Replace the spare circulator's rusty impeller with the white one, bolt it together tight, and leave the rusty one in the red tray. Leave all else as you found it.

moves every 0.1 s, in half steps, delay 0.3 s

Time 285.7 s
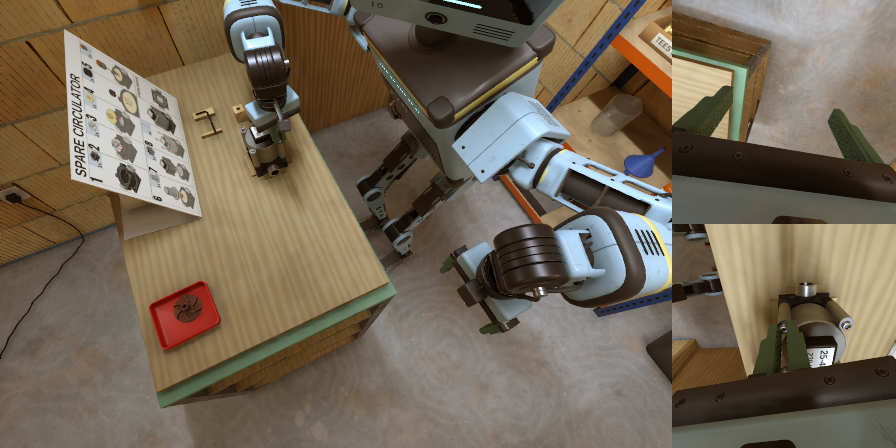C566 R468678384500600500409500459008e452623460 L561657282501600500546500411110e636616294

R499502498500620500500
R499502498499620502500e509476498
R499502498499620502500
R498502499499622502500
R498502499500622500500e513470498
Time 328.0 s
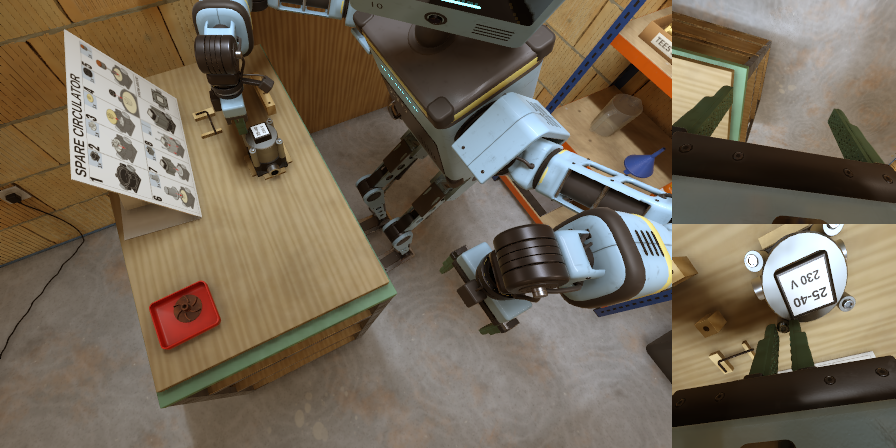C566 R445678392500600499538499408013e449635469 L561657282501600500546500411110e636616294

R500500500500600500500
R500500500500618500500
R501500498500620500500e502486501
R501500498499620502500
R501500498499620502500
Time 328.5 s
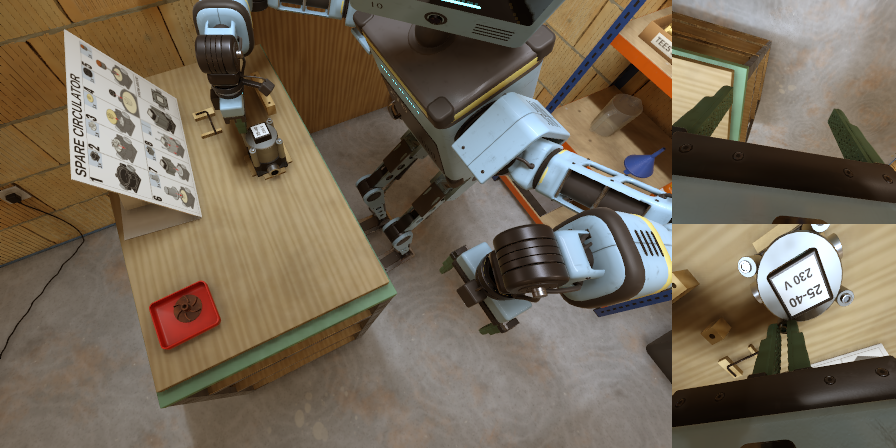C566 R445678393500600500495500400008e449635469 L561657282501600500546500411110e636616294

R499500498500620500500
R499500498500620500500
R499498496499618502500e501486498
R499498496499618502500
R497498495499620502500
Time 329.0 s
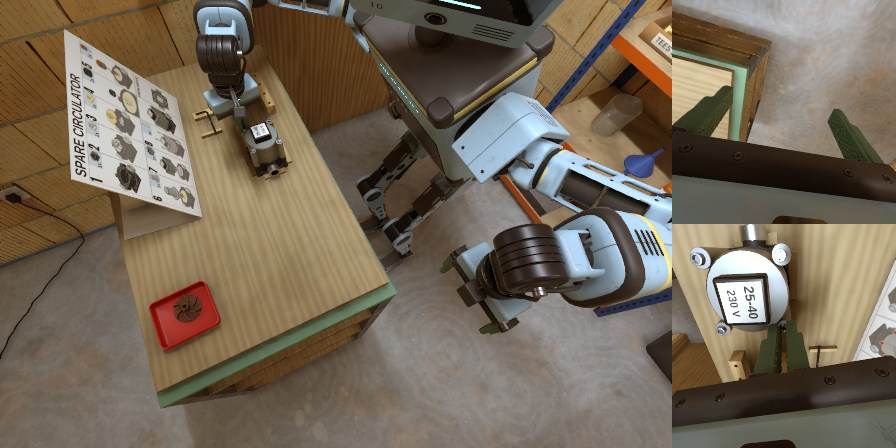C566 R445678393500600501408500460007e450632469 L561657282501600500546500411110e636616294

R497498495499620502500e503488503
R497498497499620502500
R497498497499620502500
R497498497499620502500e504484501
R495498496499620502500
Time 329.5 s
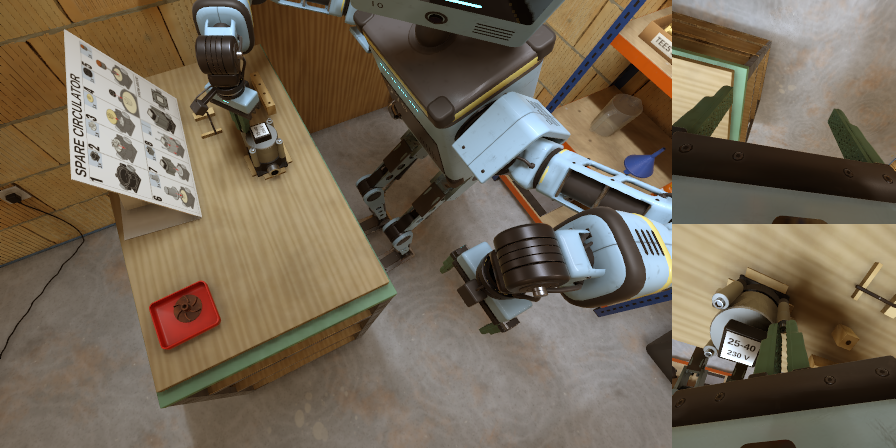C566 R445678393501600501423500564007e450629469 L561657282501600500546500411110e636616294

R495498496501620502500
R496498499501614502500
R500500500498454499500
hold
hold
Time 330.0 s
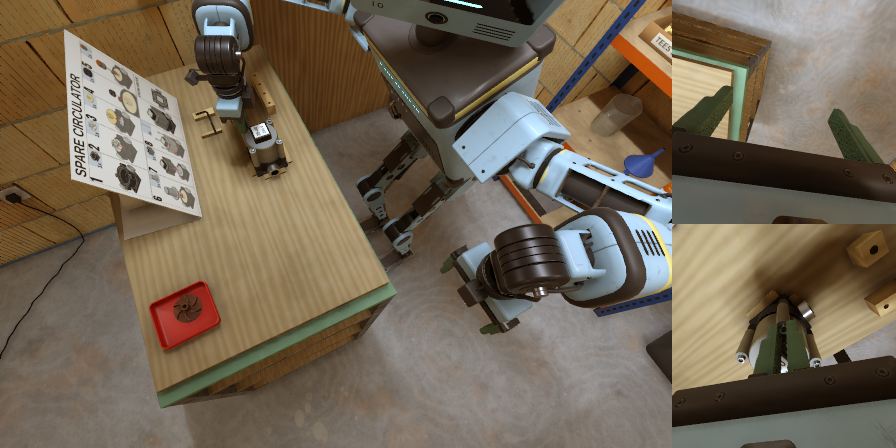C566 R445678392501600501523499597008e451626470 L561657282501600500546500411110e636616294

hold
hold
R500500500501540502500e502490499
R499500498501580502500
R500500500500492500500
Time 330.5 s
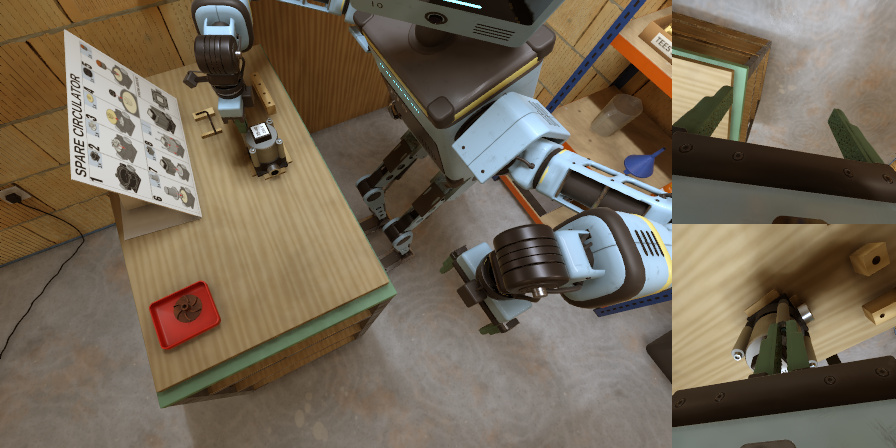C566 R445678392501600500492500600007e450628470 L561657282501600500546500411110e636616294

hold
hold
hold
hold
R500500500500502500510
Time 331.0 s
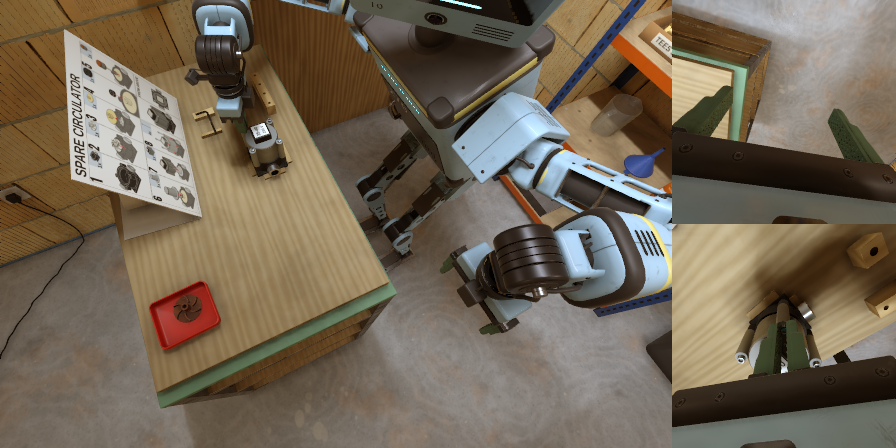C566 R445678392501600500499500600007e451627470 L561657282501600500546500411110e636616294

R500500500500502500506
R500500500500500500500
hold
hold
hold
